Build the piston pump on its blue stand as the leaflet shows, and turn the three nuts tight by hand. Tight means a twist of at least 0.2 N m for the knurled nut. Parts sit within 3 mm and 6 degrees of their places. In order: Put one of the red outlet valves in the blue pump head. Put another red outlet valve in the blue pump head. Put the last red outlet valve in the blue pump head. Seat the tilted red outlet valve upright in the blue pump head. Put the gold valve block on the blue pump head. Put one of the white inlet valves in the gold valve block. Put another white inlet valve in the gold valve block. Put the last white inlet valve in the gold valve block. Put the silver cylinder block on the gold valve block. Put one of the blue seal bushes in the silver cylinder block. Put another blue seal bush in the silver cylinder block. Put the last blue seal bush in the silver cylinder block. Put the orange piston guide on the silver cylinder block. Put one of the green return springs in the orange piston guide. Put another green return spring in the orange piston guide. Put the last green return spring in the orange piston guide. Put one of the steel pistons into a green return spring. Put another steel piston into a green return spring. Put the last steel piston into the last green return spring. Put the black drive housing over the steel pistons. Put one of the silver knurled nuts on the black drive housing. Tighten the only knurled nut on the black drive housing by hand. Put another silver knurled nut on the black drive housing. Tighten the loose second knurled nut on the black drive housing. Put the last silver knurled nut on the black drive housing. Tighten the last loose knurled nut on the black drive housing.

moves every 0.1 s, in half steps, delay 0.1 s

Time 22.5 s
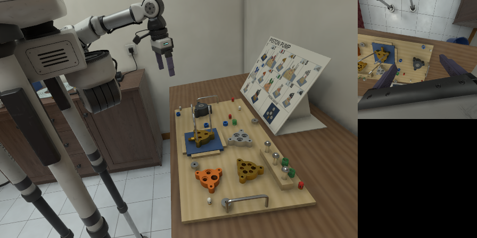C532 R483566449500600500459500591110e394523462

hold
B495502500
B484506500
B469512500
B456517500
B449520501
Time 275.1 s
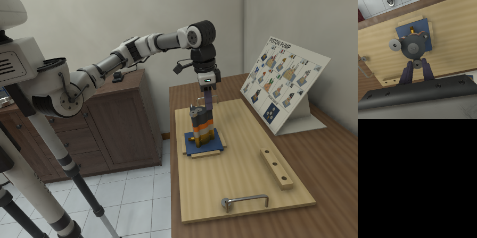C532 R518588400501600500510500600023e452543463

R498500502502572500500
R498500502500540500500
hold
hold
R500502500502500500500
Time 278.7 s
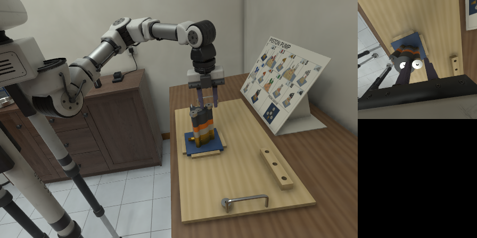C532 R518587400501600500600499501034e449525460

R500500500500430500500
R500500500500462500500
hold
R500500500500498500500
hold
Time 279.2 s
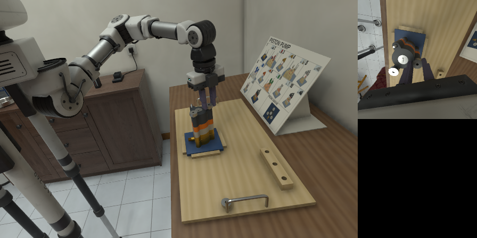C532 R518587400501600500591499542023e448522459

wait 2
R500500502500526502500
R498502502500556502500
R498502502500582502500
R498502502500598502500
R498502502500606500500
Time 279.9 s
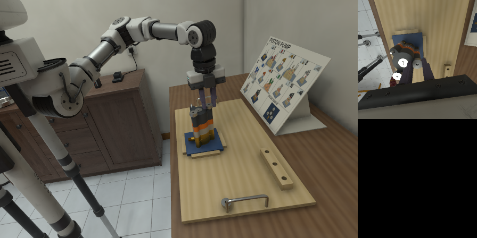C532 R518587400501600500600499509023e449525460

R498502502500608500500
R500502502500610500500
R500502502500610500500
R500502502500608500500e507534505
R500502502500608500500
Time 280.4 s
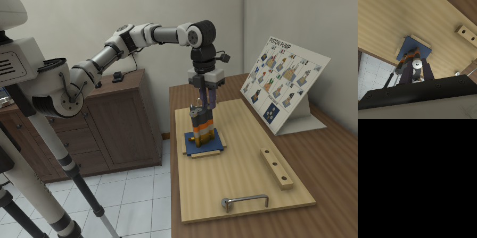C532 R518587400500600500564500423023e450532462

R500502502500608500500
R500502502500610500500
R500502500500610500500
R500502500500608500500
R500502500500608500500
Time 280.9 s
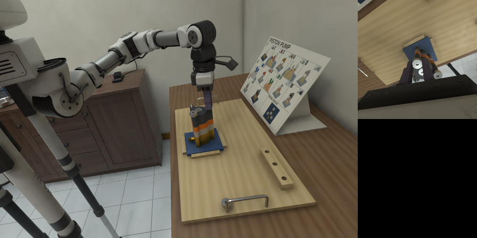C532 R518588400500600500472500404023e452539463

R500502500500606500500
R500502500500588500500
R500502500500568500500
R500502500500556500500
R500502500500552500500
